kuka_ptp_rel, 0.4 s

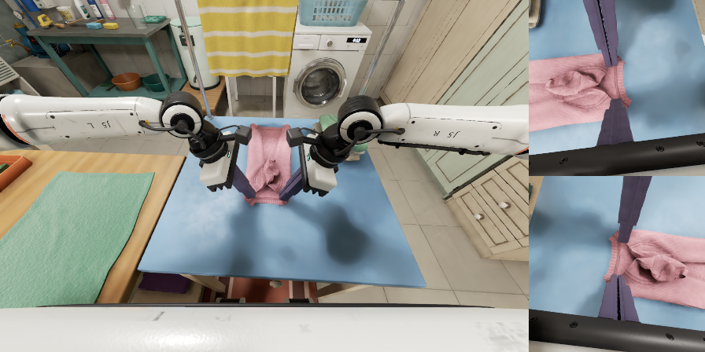R joints 90 42 -97 116 -87 62 -15, 398 -55 819, 2 38 -93, 100 -4 1, 1. L joints 92 38 -99 112 -83 62 -21, 403 39 819, -1 -38 -93, -100 4 0, 0. Torso joints 266. Base. Head 0 52. Camera 144 0 1228, 62 0 -79, 0 -100 0

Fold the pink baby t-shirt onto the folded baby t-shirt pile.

R: PTP_REL {A1 0.92, A2 0.29, A3 0.68, A4 1.02, A5 0.13, A6 0.61, A7 0.78}
R: GRIP(19.3)
L: PTP_REL {A1 1.00, A2 0.60, A3 0.56, A4 1.35, A5 -0.25, A6 0.33, A7 0.94}
L: GRIP(16.3)
